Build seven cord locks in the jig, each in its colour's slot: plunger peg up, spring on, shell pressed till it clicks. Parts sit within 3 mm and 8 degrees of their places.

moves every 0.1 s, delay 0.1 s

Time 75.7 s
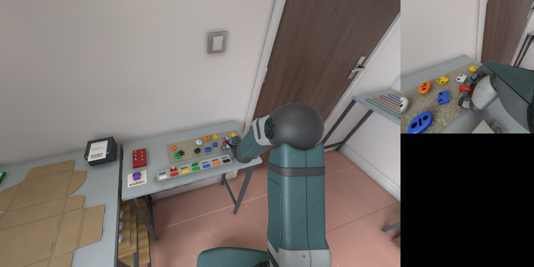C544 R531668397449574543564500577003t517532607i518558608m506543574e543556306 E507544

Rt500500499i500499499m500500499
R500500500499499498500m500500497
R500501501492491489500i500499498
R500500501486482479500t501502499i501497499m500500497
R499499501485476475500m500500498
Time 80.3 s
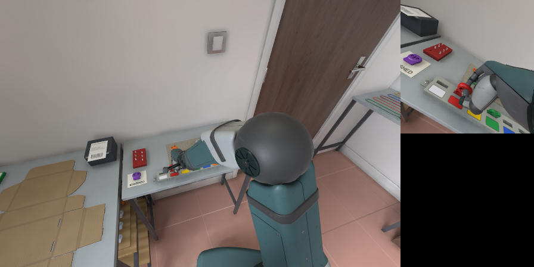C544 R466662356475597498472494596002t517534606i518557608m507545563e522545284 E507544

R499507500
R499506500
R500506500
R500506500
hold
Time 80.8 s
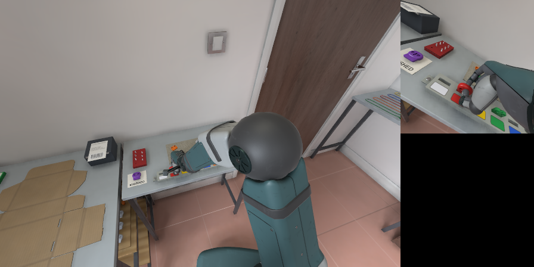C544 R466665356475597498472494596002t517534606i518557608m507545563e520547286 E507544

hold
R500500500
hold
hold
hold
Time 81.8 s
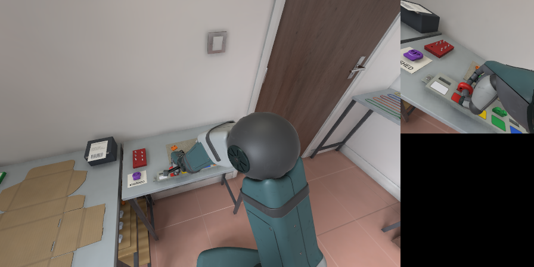C544 R466666356475597498472494596003t517533607i518557608m507545563e520547286 E507544

R502483501500499499500t499487500i498516499m500499504
R511481509501497495500t499490501i498513500m500500506
R522485519503495490500t499495500i499509499m500500506
R535491530505491485500i500502500m500500506
R545494537506488481500m500499505
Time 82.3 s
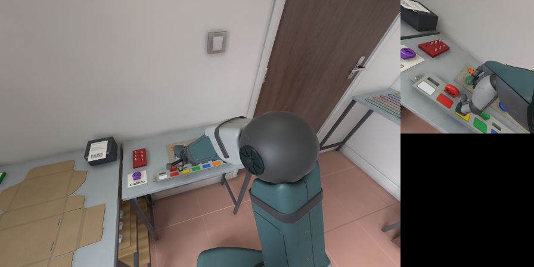C544 R475659363488599501463495593021t516522607i517572608m507544570e525545284 E507544

R550496541508486480500
R551498542509485480500
R552501542510485480500
R553502543511486481500
R553503542513488482500
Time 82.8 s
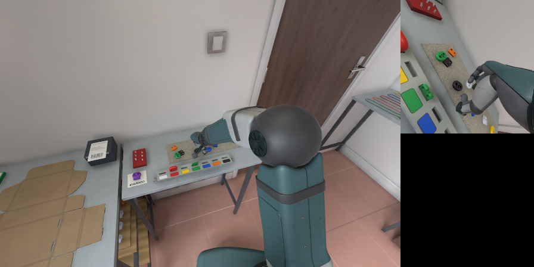C544 R499658383519597516441498581020t516522607i517572608m507543574e529547291 E507544

R552505541514489483500
R552508541514491484500
R550512539513493485500
R542517532511496488500
R530520523509497491500
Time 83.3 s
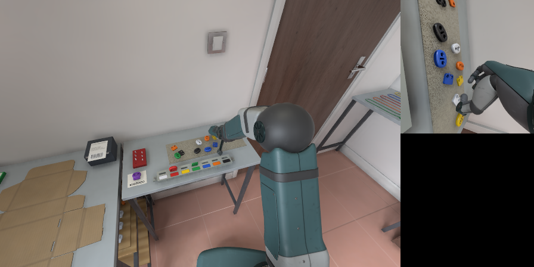C544 R526662405540582541428500570020t516523607i517572608m507543574e536554302 E507544

R517514513
hold
R501500500501500500500
R500500499
hold
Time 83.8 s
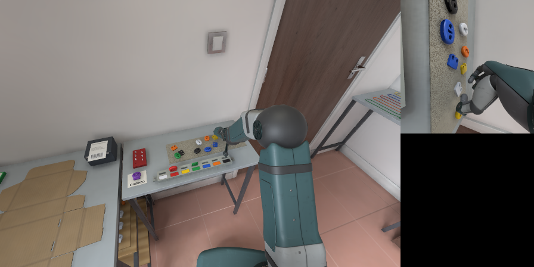C544 R532666410544576547427500569020t516523607i517572608m507543574e538559309 E507544

R500501500
R500509500
R500516499
R500513499
hold
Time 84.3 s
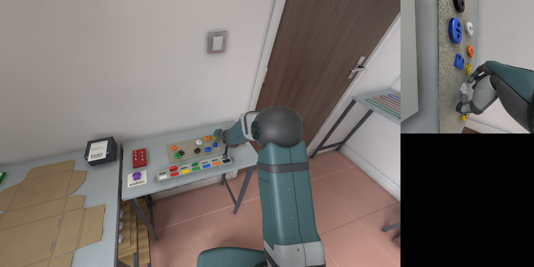C544 R532671410544576547427500569020t516523607i517572608m507543574e538561311 E507544

hold
hold
Rt501505500i500495500
hold
Ri501495500
Ri501495500
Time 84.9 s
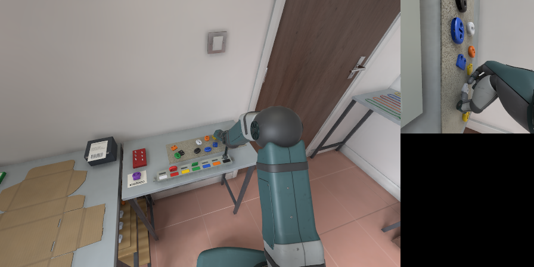C544 R532671410544576547427500569014t517526607i517568608m507543574e538561311 E507544

Ri500495500
Rt500501500i500495500
Rt500498499i500499499
Rt500501499i500499499m500500498
R500501500499501501500m500500497
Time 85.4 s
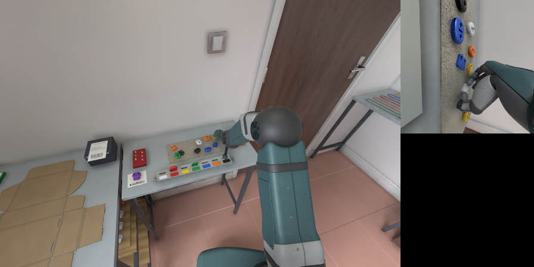C544 R532671410544576547427500569012t517526606i518563608m507543574e538561311 E507544

R501500501491510510500t500503499i500497499m500500497
R501500501483520520500m500500497
R501500501482527525500
R501501500485530525500t500501499m500500498
R502501500489532526500
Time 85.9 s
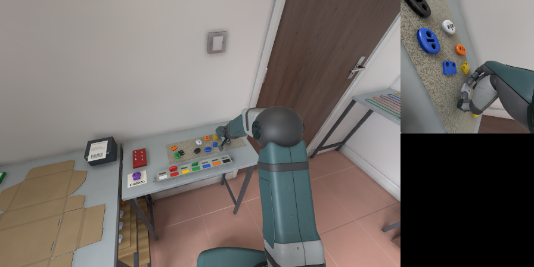C544 R531672409526596513456499590011t517528606i518564608m507544569e539562312 E507544

R502501500492534526500
R502501500496535525500
R501502500499534525500
R501502499502534525500
R501502499505533526500m500500499
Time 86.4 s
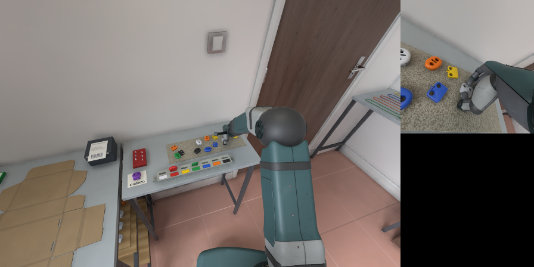C544 R530672409487599502512499599011t517527606i518563607m507544569e541562312 E507544

R502502499509531527500t500502499
R501502498513529527500m500501498
R501503498517526528500i500498500
R501502499519522526500t500502499i500497500
R501502499513513517500
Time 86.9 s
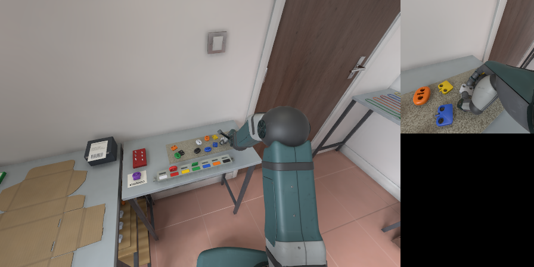C544 R530671410449575542563500577009t517528606i518562607m507544567e542563313 E507544

hold
hold
hold
R499502499500500500500t500501499i500499499
R499502499500500501500t500500499i500499500
Rt500498500i500502500
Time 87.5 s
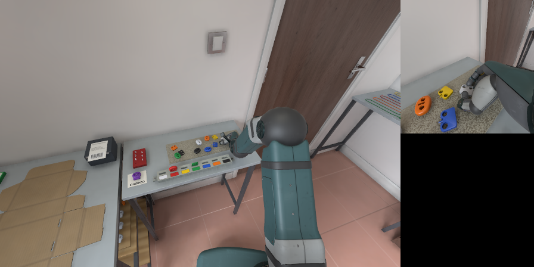C544 R530671410446569548567501574009t517529607i518562607m507545566e542563313 E507544

R500500499t499495500i499504500
R500493499500499499500t499490501i498512500m500500502
R499486500499498497500t499493501i498513500m500499505
R499486500492491487500t500496500i499508500
R500491500484482477500i500502500m500499505
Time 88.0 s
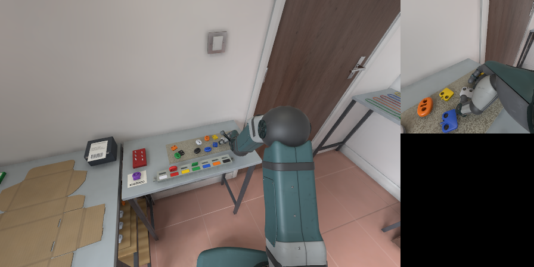C544 R529668409447572545565500576024t516520607i517573607m507544570e542562312 E507544

R501495500482476472500
R501497500485472472500
R500498500489469472500m500500501
R500499500493467473500
R500499500497466474500
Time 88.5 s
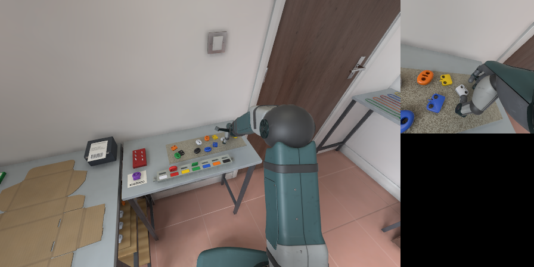C544 R531667408480598505521499598023t516520607i517574607m507543574e542559309 E507544

R500499500500465474500
R499500499503465474500
R499500499506465474500
R499500498510467474500
R500500498514468474500
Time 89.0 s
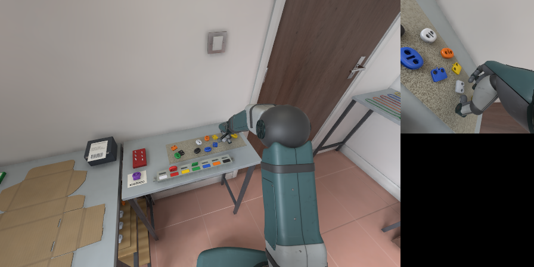C544 R533667408525596512459499591023t516520607i517574607m507543574e540559309 E507544

R500501498519471474500
R500502498520476475500
R500501498514486484500
R500500499505495494500
R501500500
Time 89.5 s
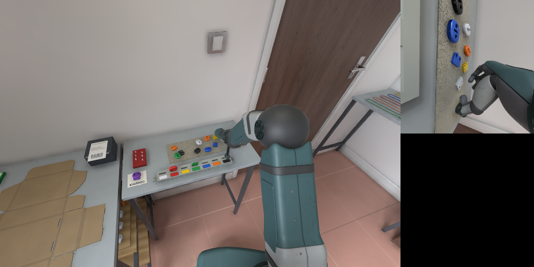C544 R533666409546573551426500567023t516520607i517574607m507543574e538558308 E507544

hold
hold
R500500500
R498503502498502502500
R494507506493505507500
R493510507492506507500
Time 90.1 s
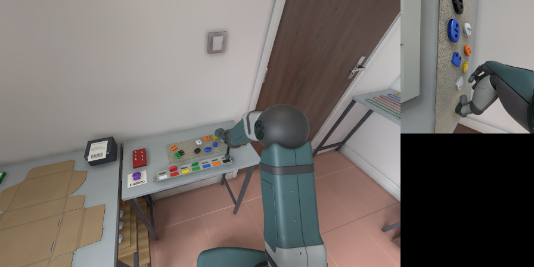C544 R533667409546574550426500568023t516520607i517574607m507543574e538558308 E507544

R496511504496503504500
R499509500499501501500
hold
hold
hold
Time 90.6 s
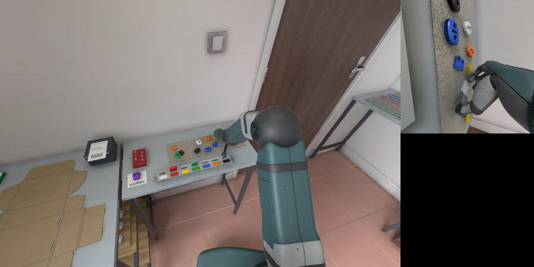C544 R531671410543580542430500571023t516520607i517574607m507543574e538561311 E507544

Rt500505500i500496501
hold
Ri500495500
Rt501503500i501495500
Ri501495500
Rt500497500i501495500
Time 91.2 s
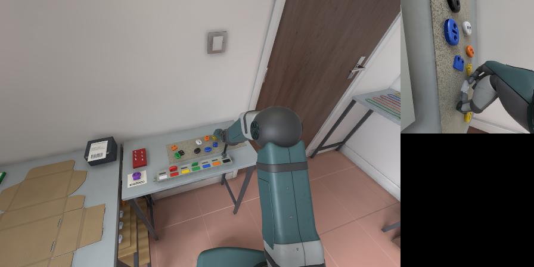C544 R531671410543580542430500571015t517525607i517567608m507543574e538561311 E507544

Rt500499499i500499499
Rt500501499i500499499m500500498
R500500500496506506500i500500499m500500497
R501500501488516515500t500504499i500498499m500500497
R501500501484524522500i500497499m500500497
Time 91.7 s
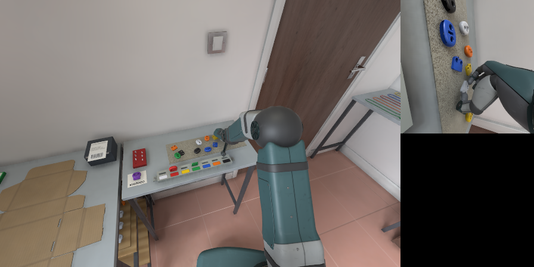C544 R531671410538587531438499578015t517525606i517567607m507543571e538562311 E507544

R501501501485529524500t500502500m500500497
R501501500488531524500t500501500m500500497
R501501500492532524500m500501498
R502501500496533524500
R502502500499534524500
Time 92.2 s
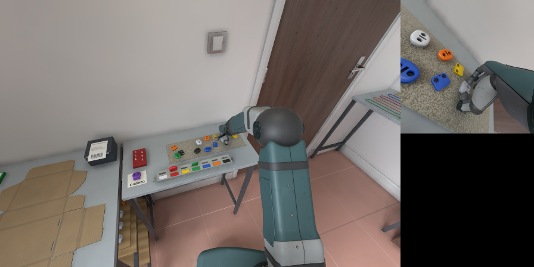C544 R530672409507600502484500599015t517525606i517567608m507544568e540563313 E507544

R501502499501533525500m500500499
R501502499504532525500
R501502499508530525500
R501502499511529526500
R501502498515527527500
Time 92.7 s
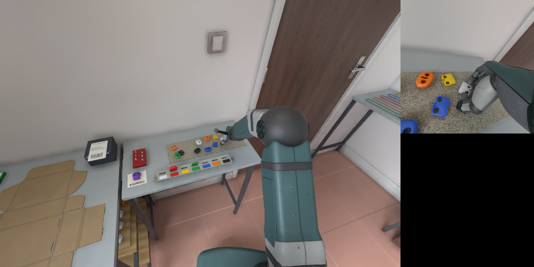C544 R529672409465592516541500591015t517525607i517567608m507544567e541562312 E507544

R501502498518523527500
R501502498516516521500
R500501499509508511500
R500500500503502503500
hold
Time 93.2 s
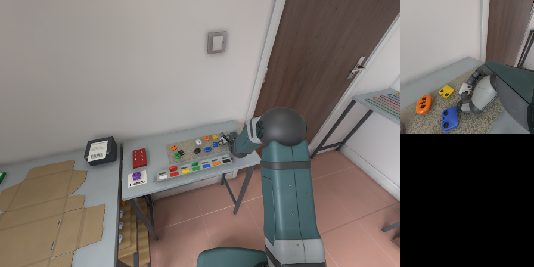C544 R529671410446569548566500575015t517525607i517567608m507544567e542564313 E507544

hold
R500493500m500500501
R500486500498498498500
R499486498490490486500
R498491495483480475500
R498495494482472469500
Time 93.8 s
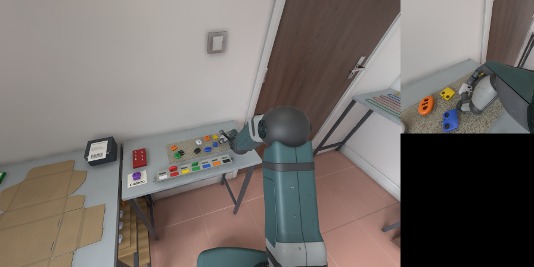C544 R529668409452580536559499581015t517525607i517567608m507544567e542559309 E507544

R499497494485467468500
R499498495489464469500
R498499495493462470500
R497499495498461471500
R497499495503460471500
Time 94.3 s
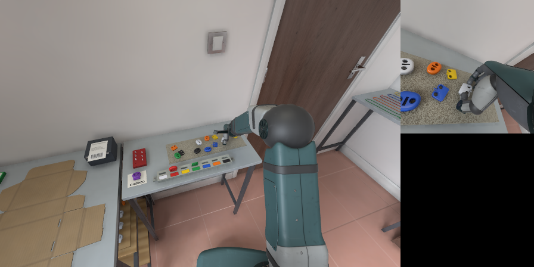C544 R530667405491600501506500600015t517525607i517567608m507544567e541558308 E507544

R498500495507461472500
R498501494511462471500
R498501493516464471500
R497501492520468472500
R498506493519477478500
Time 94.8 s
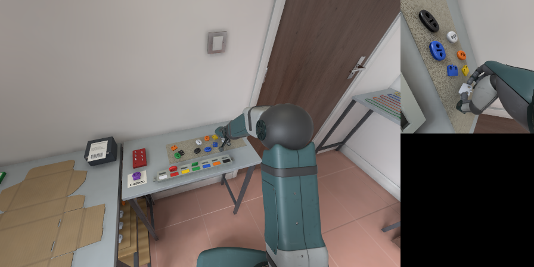C544 R530667403539586532435501576015t517525607i517567608m507544567e538556305 E507544

R499509495515486485500
R500507497508493492500
hold
hold
hold
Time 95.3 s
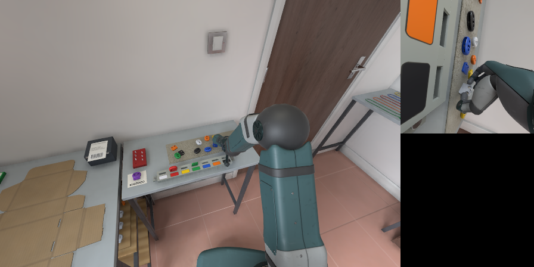C544 R530669402546570555422502563015t517525607i517567608m507544567e537557306 E507544

R499501500500500500500
R498502499
hold
R499501499
hold
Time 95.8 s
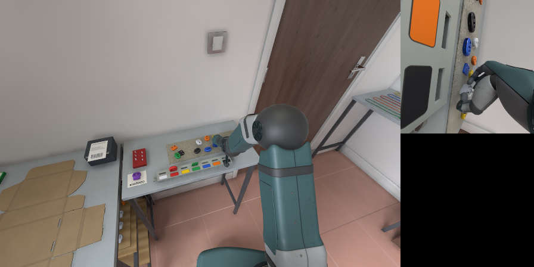C544 R530669401546570555422502562015t517525607i517567608m507544567e537557306 E507544

hold
Ri500498500
Rt500500499i500499500
Rt500499500i500501500
Rt500496500i500503499
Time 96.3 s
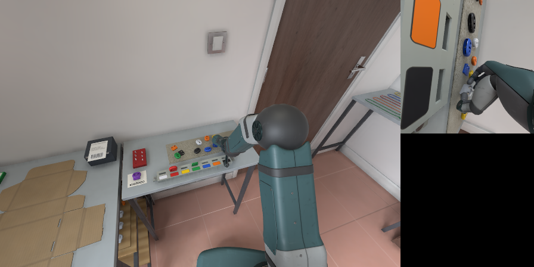C544 R530669401545570555422502562015t517525607i517567608m507544567e537557306 E507544

Rt499494501i499506500
Rt499495500i499507500m500500503
Rm500500505
Rm500500505
R501499500498502502500m500500504
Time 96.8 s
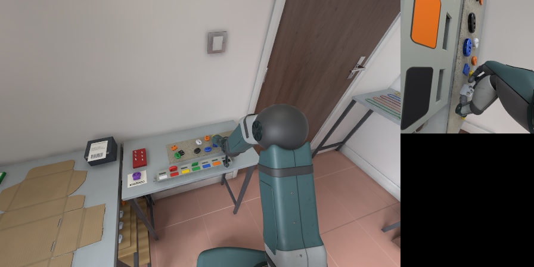C544 R530669401545570555422502562024t516519607i516574608m507544570e537557306 E507544

R502497502489511511500
R502494503480521521500
R502495503479529527500
R503497503482534528500
R503499503486536528500
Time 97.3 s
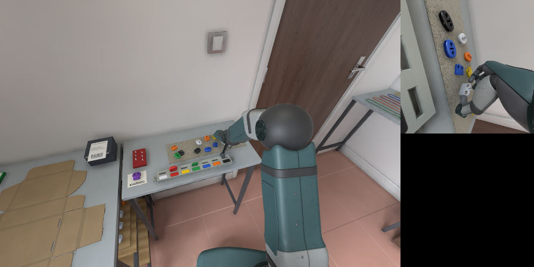C544 R530668401535590526441500581025t516519607i516575608m507544574e538556306 E507544

R503498502491537528500
R502499501495538528500
R503499501498536526500
R502500501500523517500
hold
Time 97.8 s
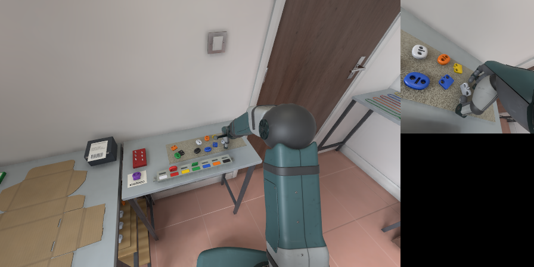C544 R530668401492600501505500600025t516519607i516575608m507544574e541557307 E507544

hold
R500500500500500500500
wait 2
R501500499502512509500t501505500i501494500
R502501498505524519500t502512500i502488500
R502501498508527523500
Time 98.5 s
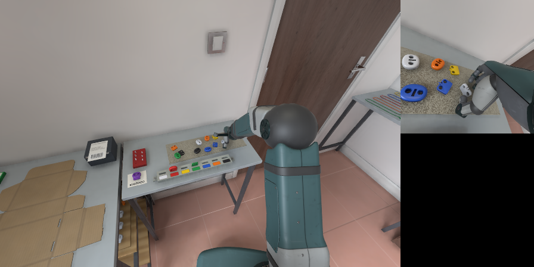C544 R529668401478597506524500597021t516521607i517572608m507544574e541556306 E507544

R502503498510526524500i501495500
R502505498514524524500t500498500
R502505498515520523500t499496499i500498499m500500498
R501503499510512515500t500499500i500498500m499500500
R500501500504505506500t500503500
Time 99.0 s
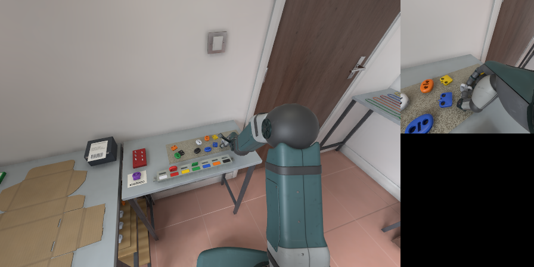C544 R529669401451578538560499580011t518528607i518564608m507544574e542557307 E507544

R500500500
Rt500501499i500498499
Rt500503500i500495500
Rt500504500
Ri500495500
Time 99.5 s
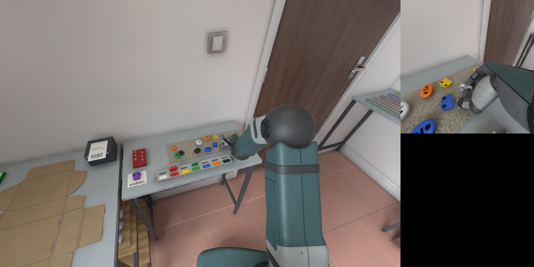C544 R529669402448574543564500577005t518531606i518560608m506544574e542558308 E507544

Rt500503500i501495500
Rt500503500i501495500
Rt500503500i501495500
Rt500499499i500499499
Rt500501498i500498498m500500498
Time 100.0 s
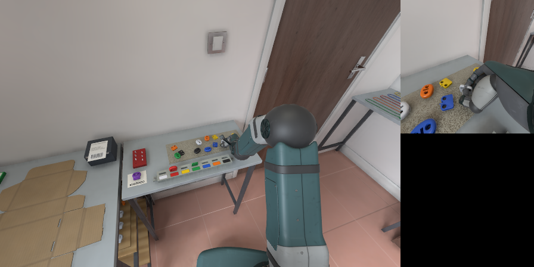C544 R529669402448574542563500577000t518535607i519554608m506544574e542558308 E507544

R500500500499499498500m501500497
R500500500493493490500t500503499i500497499
R500499501488485482500m500500497
R500499501486480478500m500500497
R500499501488478478500m500500497
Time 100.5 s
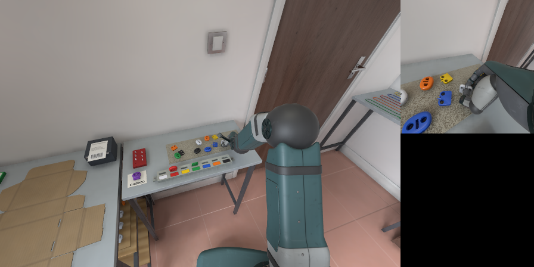C544 R529670401457587526551499586000t517536606i519553608m506544570e542557307 E507544

R499499501491476478500m500500497
R499499501493476480500
R500500500496484487500
R500500500
hold
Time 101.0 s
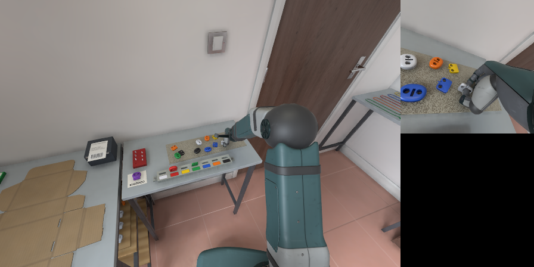C544 R530670401482598503518500598000t517536606i519553608m506544567e541557307 E507544

hold
Rt501504499i501496498
R500499500i501495498m500501498
R500495500t501505498
R499490499m500501497
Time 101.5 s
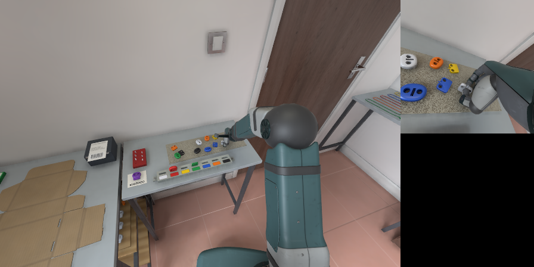C544 R530669401482598504518500598000t518536606i519553608m506545565e541557306 E507544

R492481495500499501500i501495497
R482474489500498501500
R467473479501495502500
R454478471501493502500
R445484466501492503500
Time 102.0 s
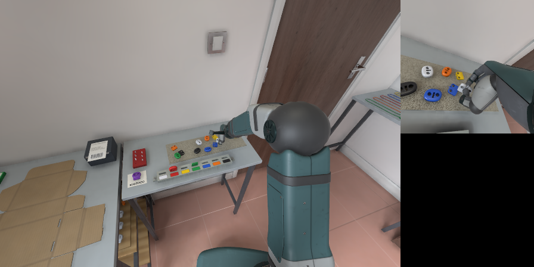C544 R520659394480598504513499599000t518536606i519553608m506545563e539551299 E507544

R442489465501492504500
R441493464501491504500
R440496463501490504500
R440499463501490504500
R439501463500489504500
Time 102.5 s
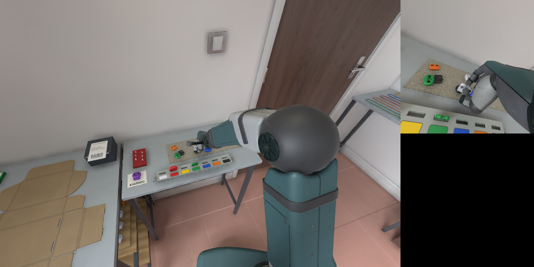C544 R491654376474596502497497600000t518536606i519553608m506545563e532544287 E507544

R440504463500489504500
R440507463500489504500
R442513464500489504500
R448517468500491504500
R463518477500493503500
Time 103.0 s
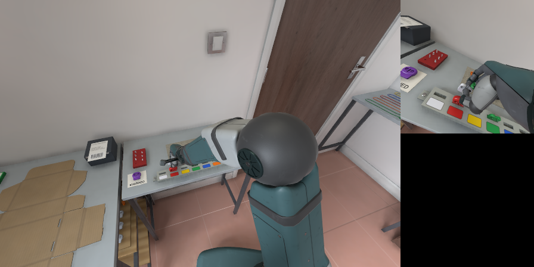C544 R462658357468595497478495597000t518536606i519553608m506545563e523544283 E507544

R479517487
R490514494
R495511497
R498506499
R500502500500500500500
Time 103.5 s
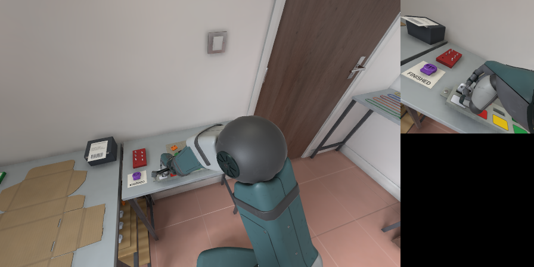C544 R454665352466594495474495596000t518536606i519553608m506545563e516548285 E507544

hold
hold
R500497500
R501494501
R505491510501501500500
R511490522501503499500
